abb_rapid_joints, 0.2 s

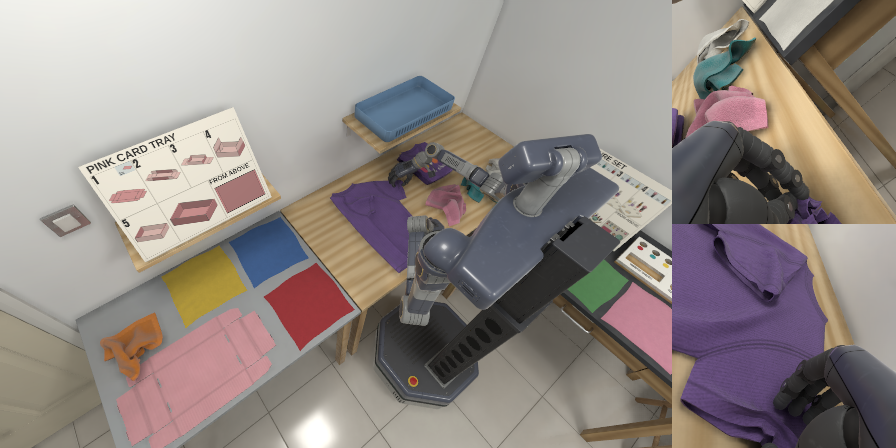R joints 40 48 -59 53 76 -62 -69, 593 -225 15, 8 3 -100, 50 86 6, 31, tips 15 26 123, 21 71 124, 4 74 125, -13 72 121, -28 74 109. L joints -33 1 -10 103 29 -75 -50, 272 -105 38, 5 -7 -100, 4 100 -7, 0, tips 16 -49 121, 28 -51 125, 4 -56 125, -13 -48 121, -27 -50 110. Torso joints 583. Base. Camera -94 700 1225, 45 -36 -81, -60 -80 2
T_ROB_R: MoveAbsJ [40.4,47.5,-58.8,52.7,75.5,-62.0,-69.0], vmax, fine, tool0;
T_ROB_R: g_MoveTo 31.2;
T_ROB_R: Set_thumb [15.3,26.0,122.8];
T_ROB_R: Set_index [20.7,70.6,124.5];
T_ROB_R: Set_middle [3.7,73.8,124.5];
T_ROB_R: Set_ring [-12.8,72.0,121.3];
T_ROB_R: Set_little [-28.0,73.9,109.3];
T_ROB_L: MoveAbsJ [-33.1,1.5,-10.3,103.1,29.0,-74.9,-50.0], vmax, fine, tool0;
T_ROB_L: g_MoveTo 0.0;
T_ROB_L: Set_thumb [15.9,-48.7,120.6];
T_ROB_L: Set_index [27.8,-50.8,124.7];
T_ROB_L: Set_middle [3.8,-55.7,125.4];
T_ROB_L: Set_ring [-12.8,-48.2,121.3];
T_ROB_L: Set_little [-27.1,-50.2,109.6];
Set_torso [582.6];
Set_base [0.0,0.0,0.0];

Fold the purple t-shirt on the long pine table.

T_ROB_R: MoveAbsJ [40.2,47.1,-58.4,52.3,76.0,-61.5,-69.8], vmax, fine, tool0;
T_ROB_R: g_MoveTo 19.5;
T_ROB_R: Set_thumb [16.3,34.6,121.8];
T_ROB_R: Set_index [20.7,65.8,124.5];
T_ROB_R: Set_middle [3.7,69.3,124.5];
T_ROB_R: Set_ring [-12.8,67.9,121.3];
T_ROB_R: Set_little [-27.5,69.8,109.3];
T_ROB_L: MoveAbsJ [-33.1,1.5,-10.3,103.2,29.0,-74.9,-49.9], vmax, fine, tool0;
T_ROB_L: Set_thumb [19.1,-70.3,108.1];
T_ROB_L: Set_index [19.4,-36.4,117.3];
T_ROB_L: Set_middle [5.1,-45.4,120.7];
T_ROB_L: Set_ring [-12.8,-48.9,121.1];
T_ROB_L: Set_little [-27.5,-50.7,109.6];
